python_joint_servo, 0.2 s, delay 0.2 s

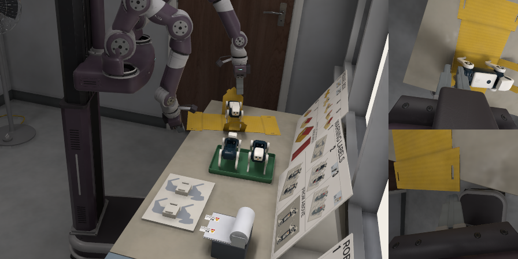R joints -11 23 86 88 145 44 36, 278 -58 795, 27 46 -85, 16 -89 -43, 0. L joints -8 46 14 89 11 24 -1, 520 108 913, 11 -9 -99, 1 -100 10, 13. Torso joints 768. Base. Camera 346 -1619 1636, -1 88 -47, 100 4 5
right.servo_j([-0.185, 0.395, 1.497, 1.529, 2.527, 0.765, 0.634])
right.gripper.move(0.000)
left.servo_j([-0.136, 0.809, 0.243, 1.554, 0.194, 0.420, -0.022])
left.gripper.move(0.013)
torso.move(0.768)
base.move(0.000, 0.000, 0.000)

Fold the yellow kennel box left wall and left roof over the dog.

right.servo_j([-0.184, 0.530, 1.519, 1.382, 2.568, 0.803, 0.593])
left.servo_j([-0.217, 0.837, 0.207, 1.541, -0.050, 0.451, 0.270])
